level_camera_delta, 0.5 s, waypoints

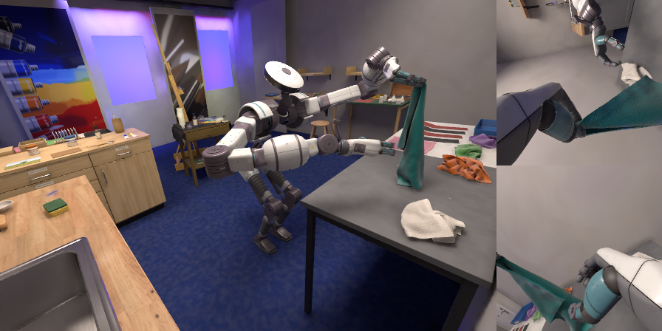R 533 360 911, 79 24 57, 59 -1 -81, 49, tips 21 23 153, 30 93 155, 6 93 154. L 707 133 1013, 69 37 -62, 66 0 75, 0, tips 21 -48 154, 25 -66 155, 6 -62 155. Base. Camera 1407, -3 41 91, 100 8 0

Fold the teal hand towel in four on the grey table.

R500500500t500500500m500500500 L500500500500500500501t505465485i504522491m501511494
